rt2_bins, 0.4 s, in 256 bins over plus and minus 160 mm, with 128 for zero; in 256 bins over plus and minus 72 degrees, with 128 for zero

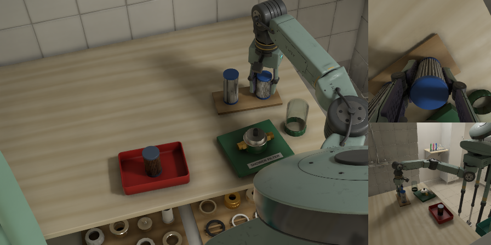R 836 -221 45, 0 0 -100, -68 -73 0, 43. Camera -120 273 1021, 67 -17 -72, -31 -95 -6

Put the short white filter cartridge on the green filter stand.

0 128 128 129 128 128 128 185
